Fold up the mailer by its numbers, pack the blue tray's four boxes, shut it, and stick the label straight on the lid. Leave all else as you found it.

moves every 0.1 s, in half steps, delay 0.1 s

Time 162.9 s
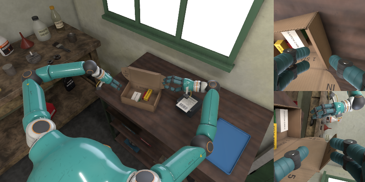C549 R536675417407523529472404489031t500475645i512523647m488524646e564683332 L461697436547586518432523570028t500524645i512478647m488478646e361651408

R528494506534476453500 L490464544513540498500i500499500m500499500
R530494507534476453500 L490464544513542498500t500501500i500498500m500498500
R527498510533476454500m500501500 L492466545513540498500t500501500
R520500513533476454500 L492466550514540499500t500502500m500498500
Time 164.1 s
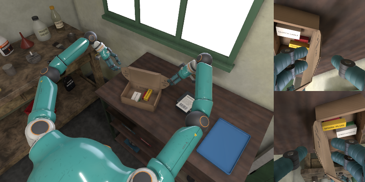C549 R546680431451582531445498417034t500473645i512525647m488525646e557656345 L465681463557582490516501599034t500527646i512475647m488475646e382652415

R498500499
R498500499
R499504502 L503504499t500499500i500501500
R492518507t500503500i500497500m500498500 L514518494m500501500
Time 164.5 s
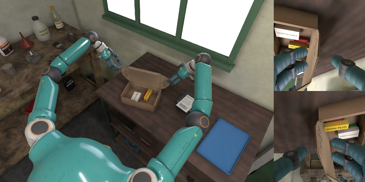C549 R546680432452582531445500416034t500473645i512525647m488525646e557657345 L465681464557582491517500599034t500526646i512475647m488475646e383652416

R481534510i500498500 L527532487m500500501
R477540513500498500500t500504499i500496499m500496499 L531538485500498500500t500496499i500503499m500503499
R479536514t500502500i500497500m500497500 L530536486t500497500i500504500m500503500
R486524509t500504500i500496500m500496500 L518522492t500495500i500505500m500505500
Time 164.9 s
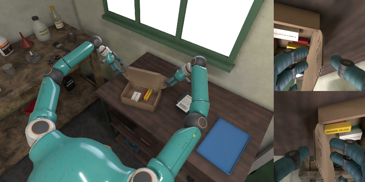C549 R542687434452582531446500416028t500477645i512522646m488522646e556661346 L470688461557582491516500599030t500524645i512477646m488476646e384655416

Rt500503501i500496501m500496501 Lt500496500i500504500m500504500
Rt500503500i500496500m500496500 Lt500495500i500505500m500505500
Rt500504500i500495500m500495500 L500500500t500495500i500505500m500505500
Rt500504500i500495500m500495500 Lt500496500i500505500m500505500
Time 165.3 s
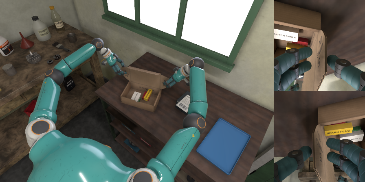C549 R541689435452582531446500416021t500480645i512518647m488518647e555662346 L472689460557582491516500599020t500519645i512482646m488481647e385657416

Rt500504500i500495500m500495500 Lt500496500i500505500m500505500
Rt500504500i500495500m500495500 Lt500496500i500505500m500505500
Rt500504500i500495500m500495500 Lt500496500i500505500m500505500
Rt500504500i500495500m500495500 Lt500496500i500505500m500505500
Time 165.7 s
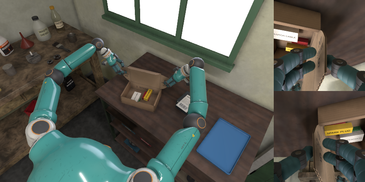C549 R541689435452582531446500416010t500485645i512512647m488512647e555662346 L472690461557582491516500599009t500514645i512488647m488487647e385657416

Rt500504500i500495500m500495500 Lt500496500i500505500m500505500
Rt500504500i500495500m500495500 Lt500495500i500505500m500505500
Rt500501500i500499500m500499500 Lt500499500i500501500m500501500
Rt500508496i500494497m500493496 Lt500491496i500506497m500507496
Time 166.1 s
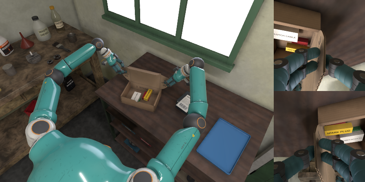C549 R541689435452582531446500416002t500489646i512507647m488509647e555662346 L472689461557582491516500599001t500510646i512494647m488491647e385657416

Rt500516492i500488494m500486493 Lt500483491i500512494m500514493
Rt500521488i500485491m500482490 Lt500478488i500515492m500518491
R500500500500504500500i500486492m500483491 L499500497500496500500t500480488
R495500493502520501500t500520489i500486493m500482491 L498500490499480497500t500479488i500515492m500518491
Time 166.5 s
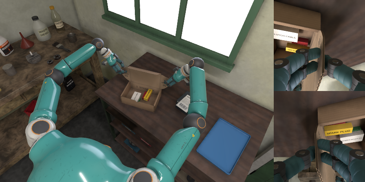C549 R540689435452582531446500416000t500491644i512504645m488507646e555662346 L472690460557582491515500599000t500508645i512495645m488492646e385657416

R489500483505536503500 L499500481500462496500
R484500478504546505500m500483492 L501500473501454494500e440488486
R479500480506556506500 L503502470500446491500e445478484
R473500483506562506500 L505502469500440491500e457480486
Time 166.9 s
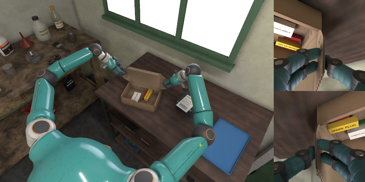C549 R539689432462580546424501436000t500491644i512504645m488507646e564669337 L472690457559580510486499599000t500508645i512496645m488492646e375656414

R470500488506562506500 L512502470500436491500
R469500495507564504500 L519502474502436492500
R470498497509564505500 L521500477502438492500
R469500499507564504500 L523502478504436493500
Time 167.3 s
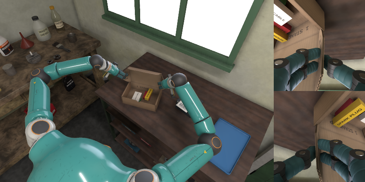C549 R534689429487576563402501479000t500491644i512504645m488506646e569672329 L474690452552577538441499581000t500508645i512495645m488493646e370652412

R470500502506564501500 L525502479506434494500
R470498505507564499500 L526500482506436494500
R469500506508564498500 L526500485506436497500
R470502505509558496500 L525504484508442498500
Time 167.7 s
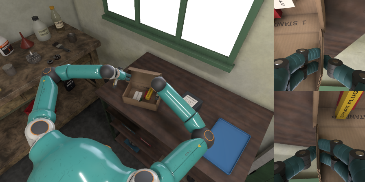C549 R528690429519573566404500527000t500491644i512504645m488506646e564673336 L478690448530573562410500544000t500508645i512495645m488493646e383652416

R475508496513542493500 L515510481514456496500e576506502
R478514486517526489500 L504518475519472494500e546510499
R483522477521514486500 L497524471525486495500
R485526474522506484500 L493530471527496496500
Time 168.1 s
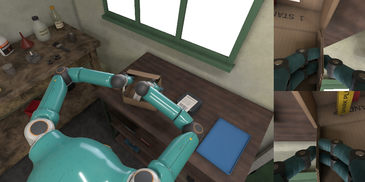C549 R524692427540564566415500553000t500491644i512505646m488505646e556675344 L480692444513564576401501517000t500508645i512495645m488494646e398654417

R487528473523500483500 L490532472529500497500
R491528475525494484500i500484492m500486493 L488534476529504497500
R494532477525488484500 L486538479527510496500
R497530480521488486500 L486536484524512497500
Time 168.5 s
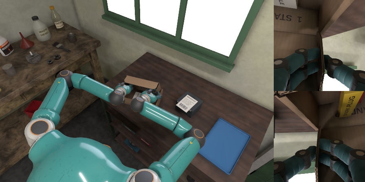C549 R522698422545546577414499551000t500491644i512506646m488504645e558682339 L478698439517545587402501519000t500508645i512494646m488494645e400660417

R497516489511492492500 L491524491514508499500m500515493
Ri500483491m500487493
R499500502
hold
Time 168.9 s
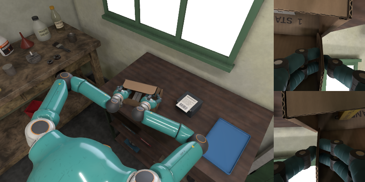C549 R522701420543537582412499547000t500491644i512506646m488504645e561686335 L476701437523536590403501524000t500508645i512494646m488494645e397663417

L500500500500500500500
hold
hold
hold
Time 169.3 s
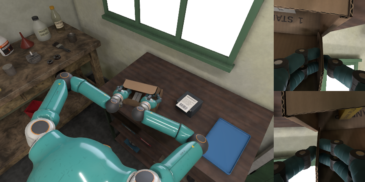C549 R522701420543537582412500547000t500491644i512506646m488504645e561686335 L476700437524536590403502524000t500508645i512494646m488494646e397663417

L500500500500500500500
hold
Ri500482490m500488494
hold
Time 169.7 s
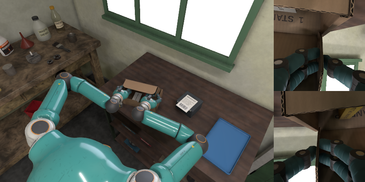C549 R522701420543537582412499547000t500491644i512506646m488504645e561686335 L476700437524536590403503525000t500508645i512494646m488494646e397664417

Lt500482490i500514493m500513494
Lt500492497i500506498m500506498
Lt500501500i500499500m500499500
Lt500502500i500498500m500498500
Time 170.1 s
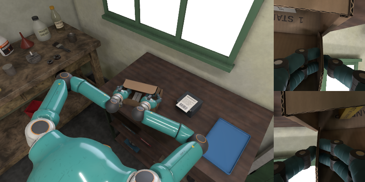C549 R522701420543537582412499547000t500491644i512506646m488504645e561686335 L476700437524536590403502525000t500509645i512494646m488493646e397664417

Lt500502500i500497500m500497500
Lt500503499i500496500m500496500
Lt500510499i500489500m500490500
Lt500511499i500489500m500490500
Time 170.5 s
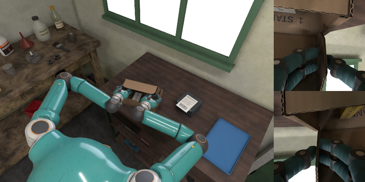C549 R522701420543537582412499547000t500491644i512506646m488504645e561686335 L476700437524536590403502525007t500514645i512490646m488490646e397664417

Lt500509500
Lt500502501i500496501m500496501
L499500502500502500500i500497501m500497501
L493500501499520506500
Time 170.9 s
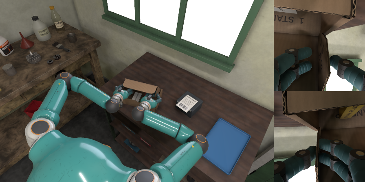C549 R522701420543537582412499547000t500491644i512505646m488505645e561686335 L476700437524536590403502525025t500523645i512481646m488481646e397664417

L486502497499546506500t500501500i500498500m500497500
L478500486499562502500t500501500i500498500m500498500
L475498475500566500500t500502500i500498500m500498500
L470494471500566500500i500498500e363452454
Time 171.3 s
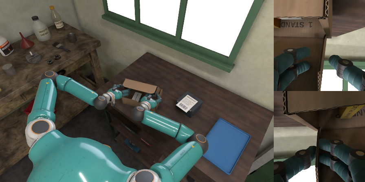C549 R522700420543537582411499546000t500491644i512505646m488505645e561685335 L474700434553537576418500557028t500523646i512478647m488478647e379659415

L462494469499564502500t500502500i500498500m500498500
L450494480499556502500t500502500i500497500m500497500
L437494496501548503500t500502500i500498500
L449488507507542508500t500503500i500497500m500497500
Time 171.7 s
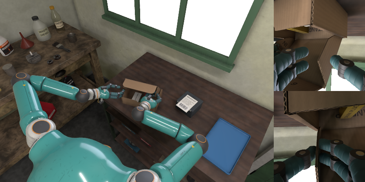C549 R522701420543537582411500546000t500491644i512505646m488505645e561686335 L465699429580538547450499587032t500525646i512476647m488476647e351649403

L468480513512538516500t500501500i500499500m500499500
L487476511512530516500t500503500i500497500m500497500
L500476509510520510500
L506482506509514509500
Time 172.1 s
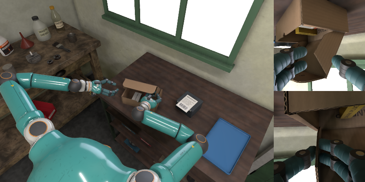C549 R522701420543537582411500547000t500491644i512505646m488505645e561686335 L459694430586543528474488596037t500528646i512473647m488473647e343640394

L506484506509514509500
Ri500482490m500488495 L506484506509514509500
L504484505509512509500t500502500i500498500m500498500
L504484505509512509500
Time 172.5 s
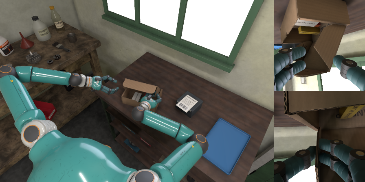C549 R522701420543537582412500547000t500491644i512505646m488505646e561686335 L460691431585547522485481597040t500529646i512472647m488472647e348630394

L503484506508512511500e524458497
L502484505508512511500e515474497
L502488505508512511500e507488499
L502490505509510509500
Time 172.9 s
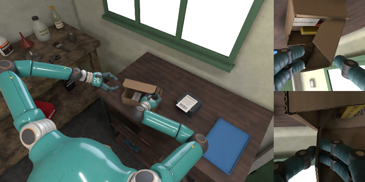C549 R522700420543537582412500547000t500491644i512505646m488505646e561686335 L461687432584552517496474596043t500531646i512470647m488470647e352622393

L504486505510512510500t500502500i500498500m500498500
L507472508516522517500e524470497
L512460511521530525500t500503500i500496500m500497500e532464499
L525456509522526530500t500504500i500496500m500496500e548452499
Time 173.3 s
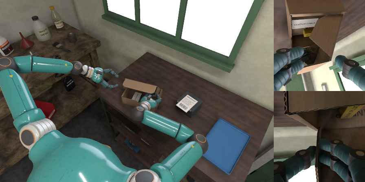C549 R522701420543537582412500547000t500491644i512505646m488505646e561686335 L462682434579560511513465593046t500532646i512469647m488469647e355617393

L540458501522516532500e568440496
L564468487517502536500t500505500i500495500m500495500e601420486
L583476476516488538500e634410474
L596486469514482537500e650422465
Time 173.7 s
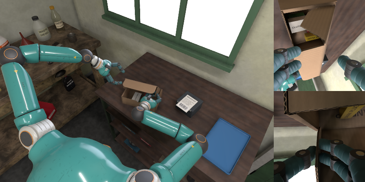C549 R522700420543537582412500547000t500491644i512505646m488505646e561686335 L473675432562577515532458585056t500537646i512464647m488464647e371604392

L599496467510480537500e654450467
L602502466506482535500e645486482
L602508466499486531500e632518500
L600516470490490527500e617550519
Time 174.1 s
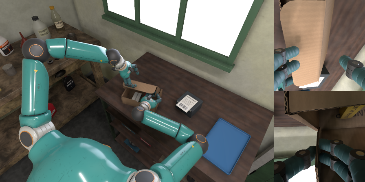C549 R522701420543537582412500547000t500491644i512505646m488505646e561685335 L494674425536590526532462587059t500539646i512462647m488463647e404593386

L591518474484492521500e602568530
L553514485488496510500e558546519
L516504495496500503500e518514505
hold
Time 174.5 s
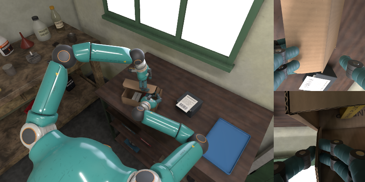C549 R522701420543537582411500547000t500491644i512505646m488505646e561685335 L510678421523595520532474591059t500539646i512462647m488463647e425604391

L499500502
hold
L499500502501500498500t500499500i500501500m500501500
L498504499506500497500t500496499i500503499m500503499
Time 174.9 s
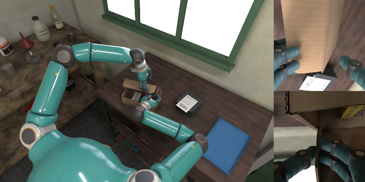C549 R522701420543537582411500547000t500491644i512505646m488505646e561685335 L510678421523595520533473591059t500539646i512462647m488463647e425604391

L499506497512500495500t500497500i500504500m500504500e490492497
L500508496514500494500t500495500i500504500m500504500
Rt500515492i500485492m500491496 L500508496514500494500t500488498i500510499m500510499e489490494
Rt500505498i500495498m500497499 L499504497509502496500t500481495i500514497m500514497
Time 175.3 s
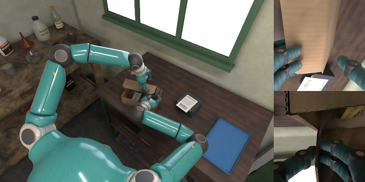C549 R522701420543537582411500547000t500491644i512505646m488505646e561686335 L510679420527592528532464588050t500534645i512466646m488467647e424602390

Rt500499500i500501500m500501500 Lt500502500i500499500m500499500
Rt500498500i500502500m500502500 Lt500509502
Rt500498500i500504500m500503500
Rt500497500i500505500m500504500 Li500493501
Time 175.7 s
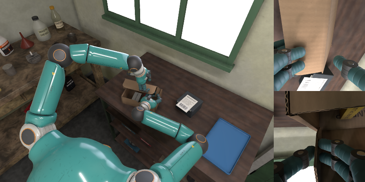C549 R522701420543538582412500547002t500488645i512507646m488507646e561686335 L510679420528591530532461587044t500531645i512471646m488469646e423602390

Rt500490500i500512500m500512500 Li500494501
Rt500489500i500511501
Rt500490500m500509501 Li500496501
Rt500498501
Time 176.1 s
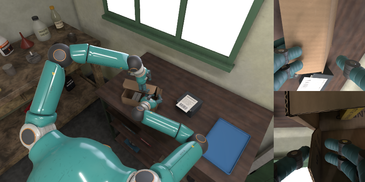C549 R522701420543538582412500547022t500478645i512517646m488517646e561686335 L510679420528591530532462587049t500534645i512467646m488468646e423602390

R501498498501496498500t500501500i500503500m500503500 L500502500i500497501
R506496494501472498500t500503500m500502500
R509496487500446500500t500501500i500502500m500502500 Li500498501
R510494476500434500500m500502500
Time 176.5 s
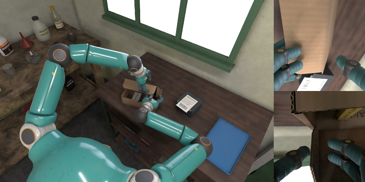C549 R522701419531537587406501533026t500477645i512521646m488520646e565684331 L509679420528591530532462587050t500534645i512465647m488468646e423602390

R507492470500432500500t500498500i500502500m500502500 Li500499500
R505492462500434500500m500502500 Li500500499
R509492453500436500500t500497500i500503500m500503500e538414395 Li500501500
R527496453499444502500e525402411
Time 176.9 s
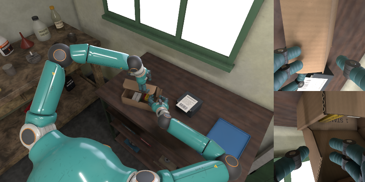C549 R522699412486538591401501484030t500476645i512523647m488523646e580672306 L510679420528591530532462587050t500534645i512465647m488468646e423602390

R547496459496456503500e511404433
R552496483490484506500
R550490508482510508500t500501500i500499500
R537498529471530512500t500504499i500497499m500497499
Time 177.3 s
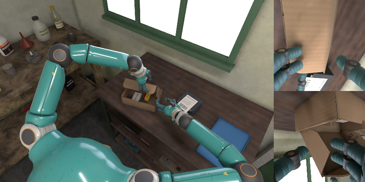C549 R532698406465542584407496463033t500474646i512524647m488525647e583653292 L510679420528591530532462587049t500534645i512467647m488468646e423602390

R528496545466546513500t500503500i500498500m500497500
R525498552461554513500t500504499i500497499 Li500500499
R525498552461552513500t500501500i500499500
R523502555463546514500t500503500i500498500m500498500
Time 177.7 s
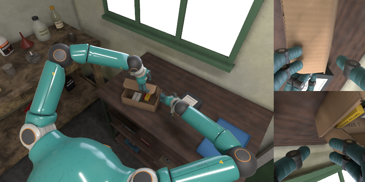C549 R539698415488561578402481500027t500478645i512522646m488522646e581648303 L510679420528591530532462587049t500534645i512467647m488468646e423602390

R521510563462536516500t500500501i500500501m500499500 Li500499500
R515524574466518518500t500503500i500498500m500497500
R508534583470502522500t500499500i500500501m500500501
R503538579477494522500m500501500
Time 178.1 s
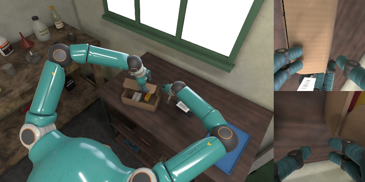C549 R543702430494580560407473526024t500480645i512521646m488520646e573647323 L509679420528591530532462587049t500534645i512468646m488468646e423602390

R501536571482492520500t500498500i500501500m500501500 Li500498501
R500534564485490519500
R486536552490492515500
R470542539494496508500
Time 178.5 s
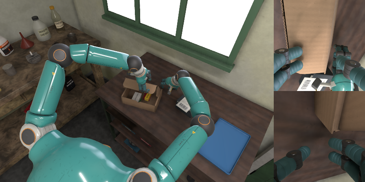C549 R541710445476585547411462524026t500478645i512521647m488521647e561656341 L510679420528591530532462587049t500534645i512467646m488468646e423602390

R467534519495498504500
R470522502e492502507
R480512494
hold
